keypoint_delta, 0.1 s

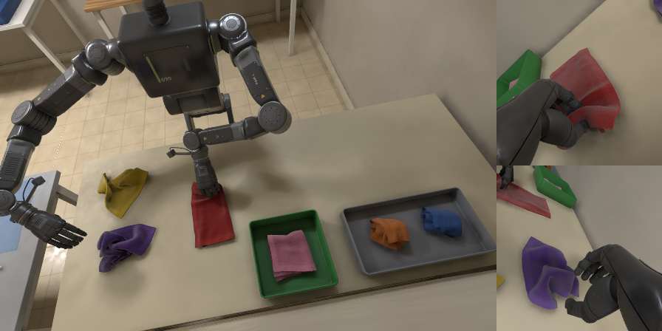R -665 783 213, 23 97 -11, 87 -26 -41, 39, tips 15 20 124, 21 74 125, 4 74 125, -12 75 121, -28 77 109. L -253 891 397, 3 99 -12, -20 13 97, 4, tips 17 -41 122, 20 -61 126, 4 -60 125, -13 -54 122, -28 -56 109. Base. Camera 910, -9 87 49, 99 10 0

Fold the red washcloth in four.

R500500499497502503504499499t500500500i500501500m500501500r500500500l500500500 L502490493500499502498502511t502475488i499519493m500509496r500501500l500500500
